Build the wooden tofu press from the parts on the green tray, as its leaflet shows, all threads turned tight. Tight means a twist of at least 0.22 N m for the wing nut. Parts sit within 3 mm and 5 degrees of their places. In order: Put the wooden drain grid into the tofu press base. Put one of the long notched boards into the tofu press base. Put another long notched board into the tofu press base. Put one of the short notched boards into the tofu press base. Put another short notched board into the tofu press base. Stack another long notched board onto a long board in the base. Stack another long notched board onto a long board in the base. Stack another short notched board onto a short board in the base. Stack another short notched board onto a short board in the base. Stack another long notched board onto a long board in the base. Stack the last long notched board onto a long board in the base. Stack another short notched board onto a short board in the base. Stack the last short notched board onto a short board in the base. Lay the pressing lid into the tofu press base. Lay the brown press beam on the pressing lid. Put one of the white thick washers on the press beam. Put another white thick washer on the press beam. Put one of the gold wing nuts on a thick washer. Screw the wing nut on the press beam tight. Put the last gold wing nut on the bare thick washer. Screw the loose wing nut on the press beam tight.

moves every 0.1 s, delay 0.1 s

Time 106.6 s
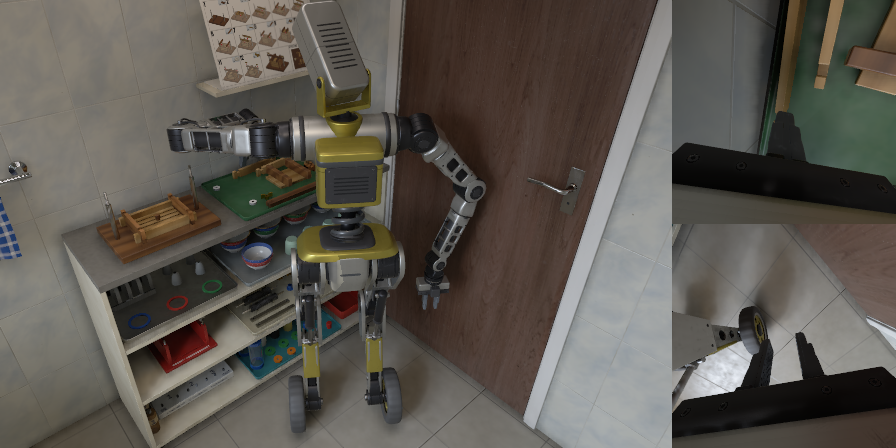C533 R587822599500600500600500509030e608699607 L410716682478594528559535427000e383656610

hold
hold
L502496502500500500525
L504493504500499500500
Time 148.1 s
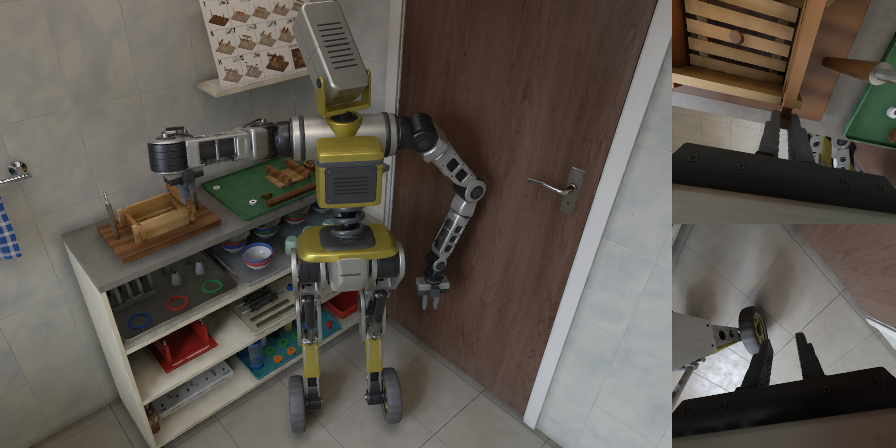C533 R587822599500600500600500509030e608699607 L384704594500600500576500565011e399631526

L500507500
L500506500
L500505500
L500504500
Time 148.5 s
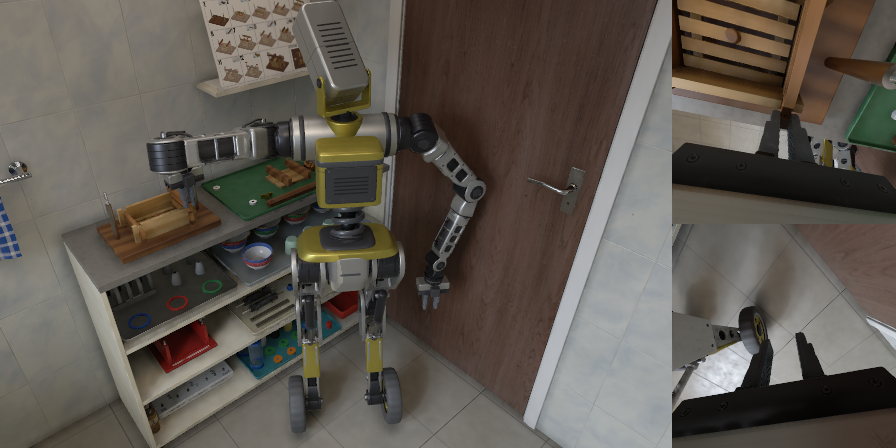C533 R587822599500600500600500509030e608699607 L384707594500600500576500565011e398631527

L500503500
hold
hold
L500500500500500500511
hold
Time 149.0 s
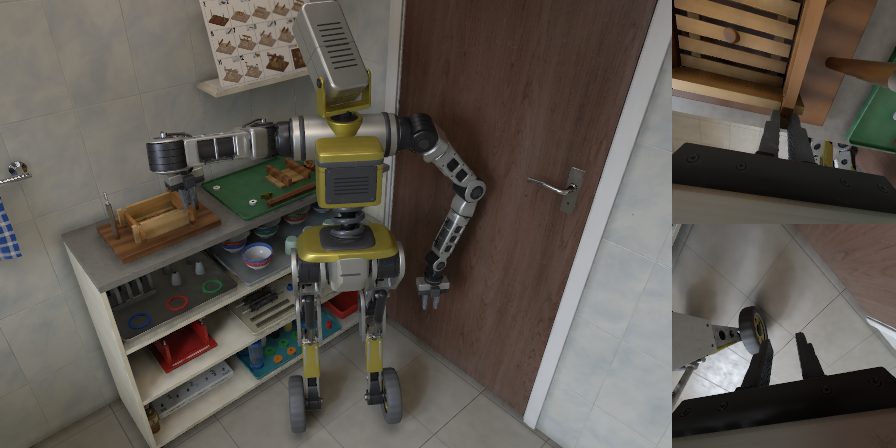C533 R587822599500600500600500509030e608699607 L384708594500600500576500565011e398631527

hold
hold
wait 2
L500491500
L500481500e505500494
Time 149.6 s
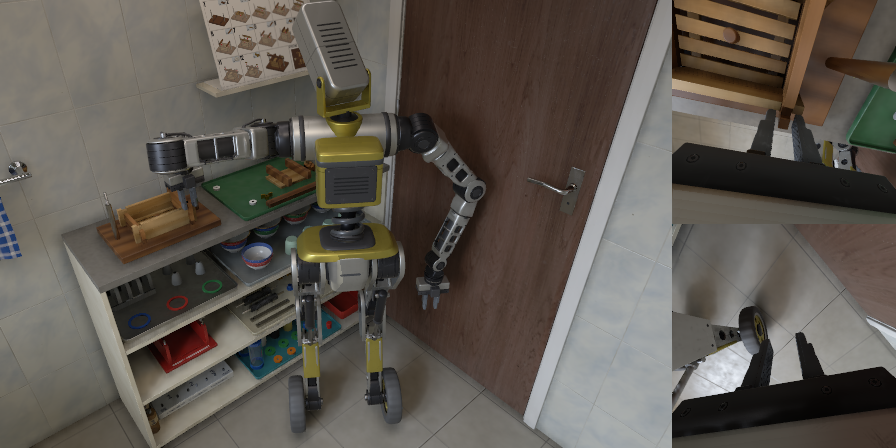C533 R587822599500600500600500509030e608699607 L384708594500600500576500565022e398631527

L498480502
L496484505500501500500
L498491513500502500500
L503495521500504500500
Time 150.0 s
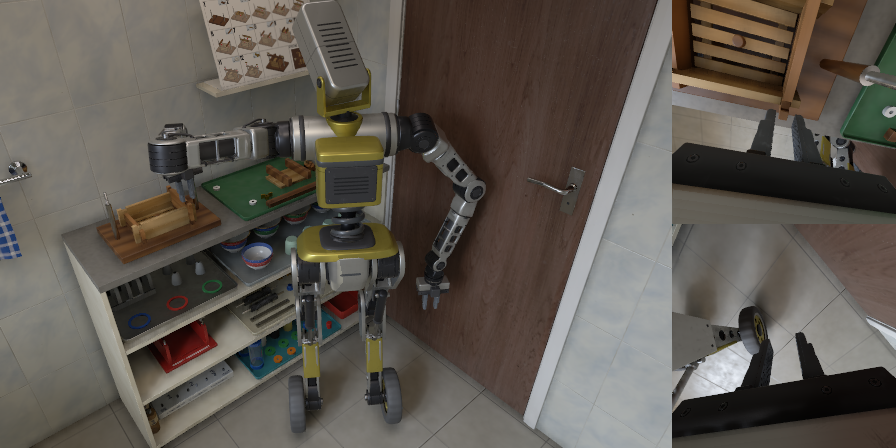C533 R587822599500600500600500509030e608699607 L383701595500600500577500564022e399631526

L512496530500506500500
L521496537500507500500
L529498542500508500500e471513541
L533501544500509500500
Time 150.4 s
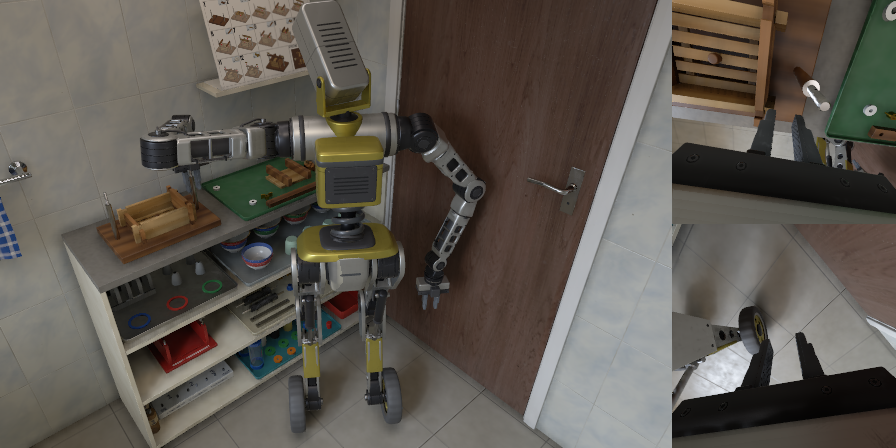C533 R587822599500600500600500509030e608699607 L388699607500600500582500558022e390632536

L533505544500510500500
L533510543500511500500
L533515542500512500500
L533518542501513500500
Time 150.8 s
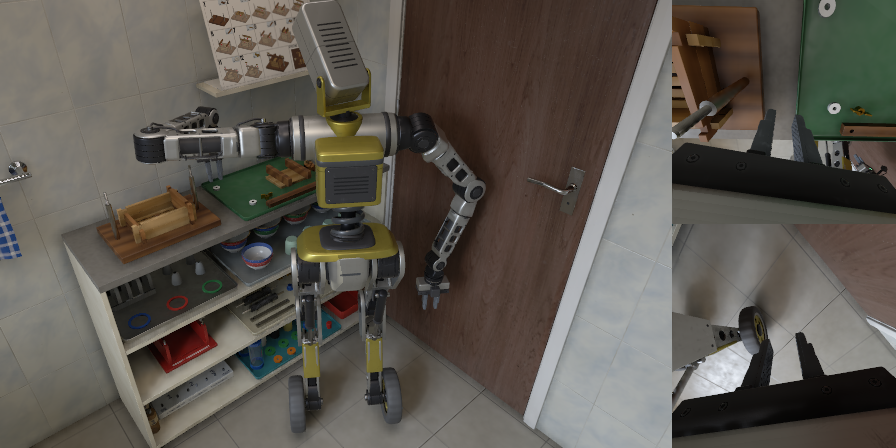C533 R587822599500600500600500509030e608699607 L402701626500600500589500545022e378639559

L533519541501513500500
L534519540500513500500
L535516540500513500500
L537512540501513500500
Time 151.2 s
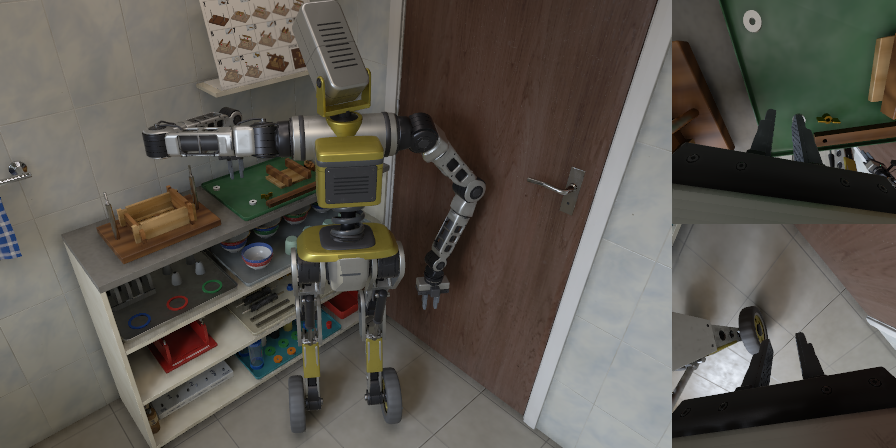C533 R587822599500600500600500509030e608699607 L416709645500600500596501527022e376648585

L538507539501512500500
L539503539500512499500e522511553
L538502541500512500500e526509551
L537503541501512500500e530509547
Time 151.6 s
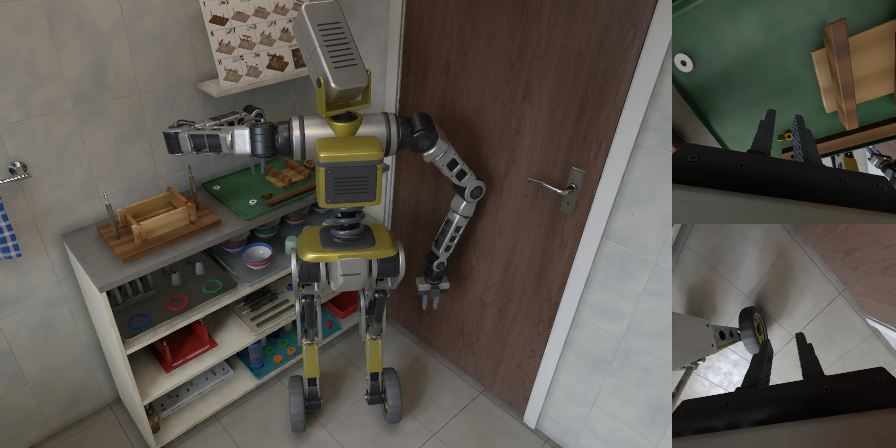C533 R587822599500600500600500509030e608699607 L432713662500600499600500508022e383656609

L534503538501512500500
L529502533501511500500
L521499525500507500500
L514497518500504499500
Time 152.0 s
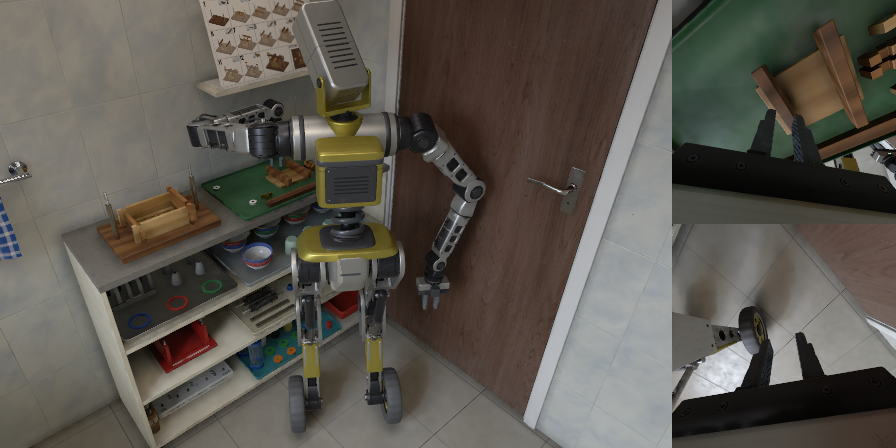C533 R587822599500600500600500509030e608699607 L447714678499600500600501491022e396659628

L507498509501502499500
hold
hold
hold
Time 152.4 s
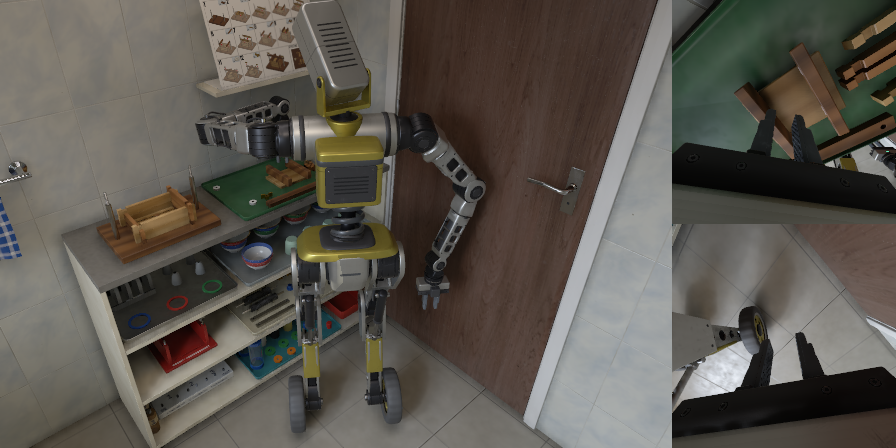C533 R587822599500600500600500509030e608699607 L451713683500600500599500487022e400659632

hold
Le502507500
Le503514499
L500500500e505517499
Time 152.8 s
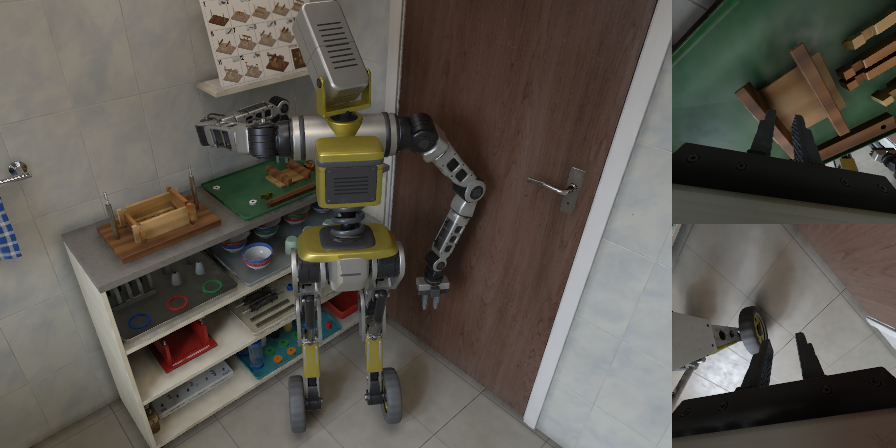C533 R587822599500600500600500509030e608699607 L451713683500600500599500487022e400660632

Le506519498
Le505516498
hold
hold
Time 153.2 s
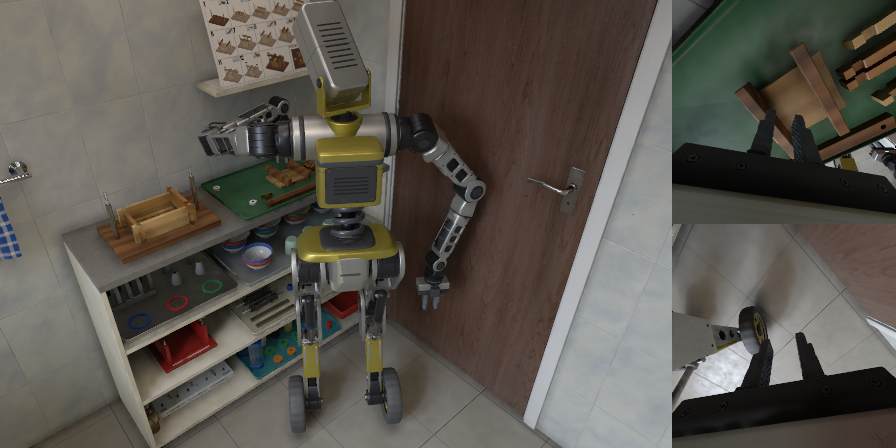C533 R587822599500600500600500509030e608699607 L451713683500600500599500487022e402668631

hold
B500500498
B500500487
B500500470
L501500501 B500500453
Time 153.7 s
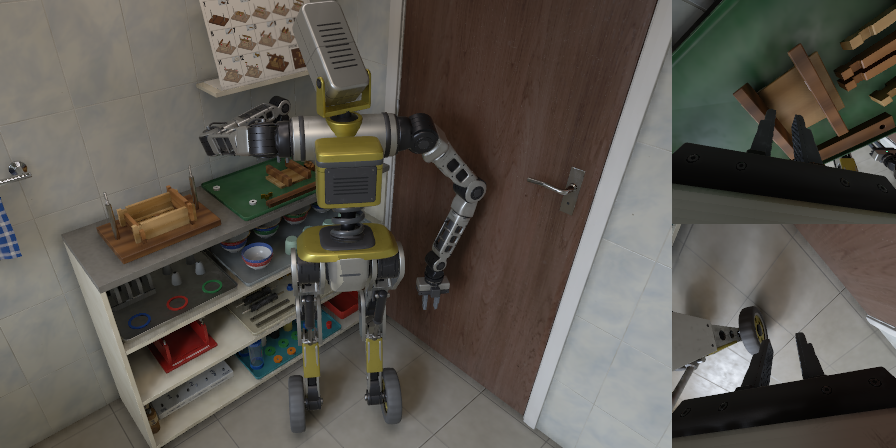C533 R587822598500600500600500508030e609699606 L452713684500600500599500486022e403668632

R500500499 B500500442
L501500500 B500500439
B500500444
B500500456
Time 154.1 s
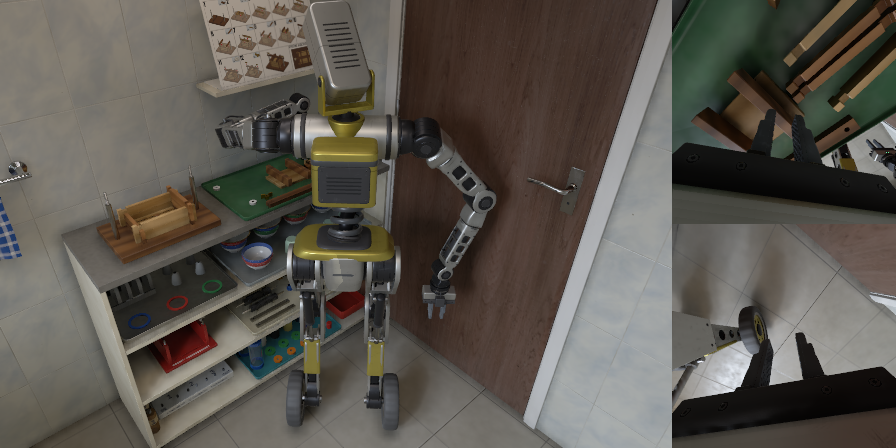C533 R591822585500600500600500492030e613699589 L471713691500600500595500470022e414668648

B500500472
L499500500
R500500501 L498500500
hold
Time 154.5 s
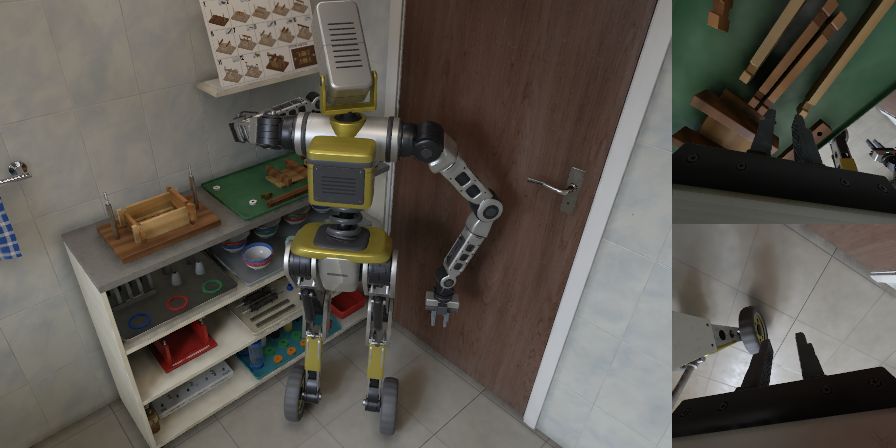C533 R591822577500600500598500483030e614699579 L483713694500600500592500461022e422668656

hold
hold
L497501508500501500500
L494503518500502500500
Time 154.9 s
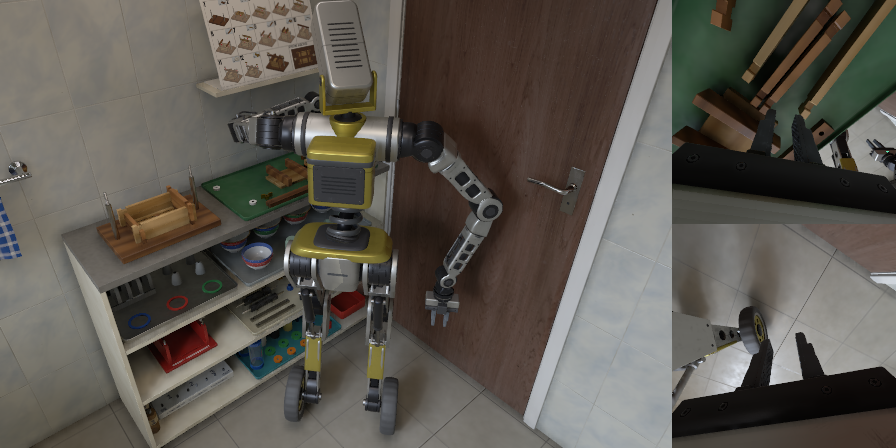C533 R591822577500600500599500483030e614699580 L482713694500600500592500462022e421668656

L490505528500504500500
L487506534500505500500
L484506542500505500500
L483505547501505500500
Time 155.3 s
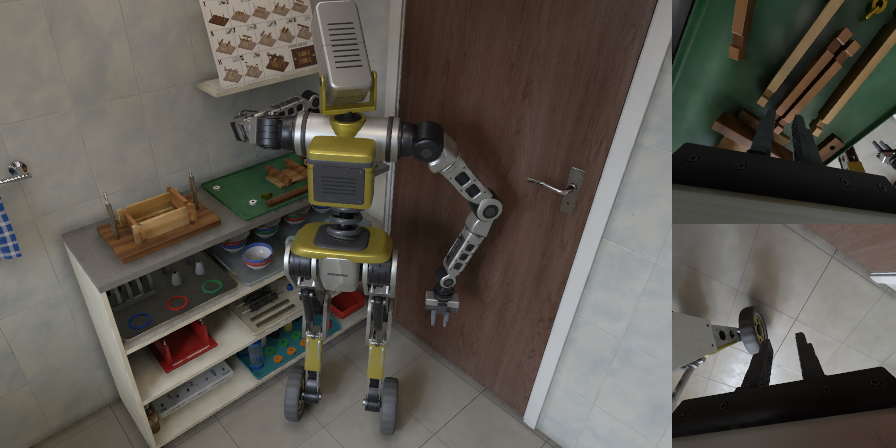C533 R591822577500600500599500483030e614699580 L478715705500600500590500457022e424667658

L484505543501505500500
L486506536501505500500
L490508525
L494509514501501501500
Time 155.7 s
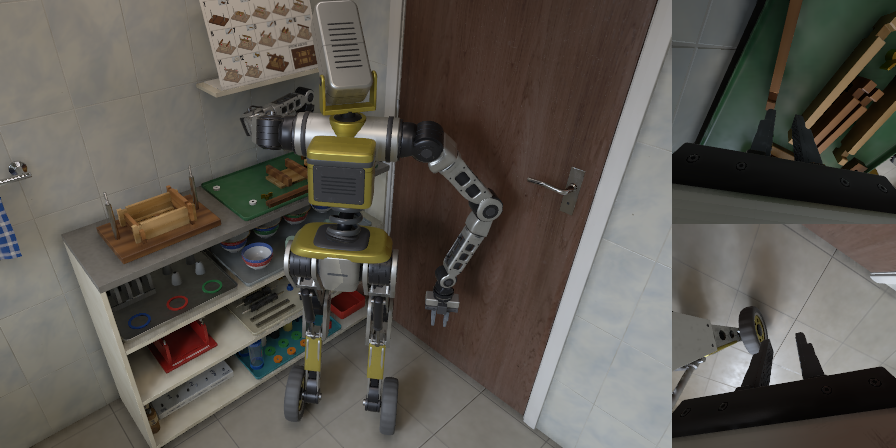C533 R591822577500600500599500483030e614699580 L471717723501600500587499450022e432664662

L498506506
hold
hold
hold
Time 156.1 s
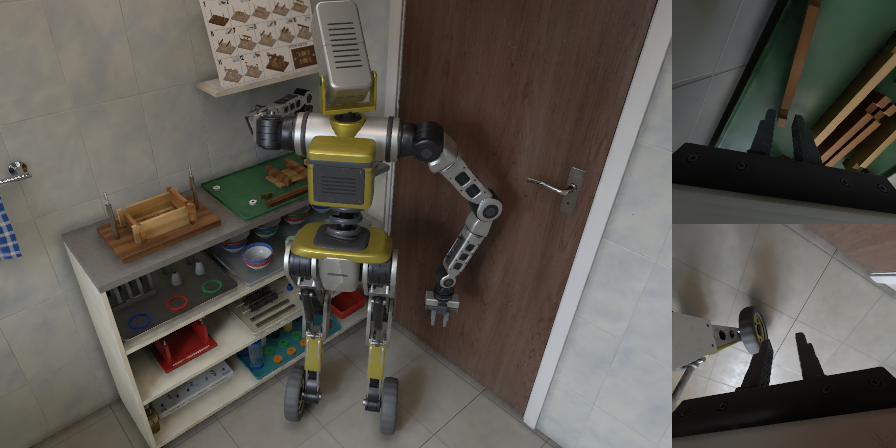C533 R591822577500600500599500483030e614699580 L469720727500600500586500449022e435664663

L500504500500501500500
L500508500499502500500
L500511500
L500511500
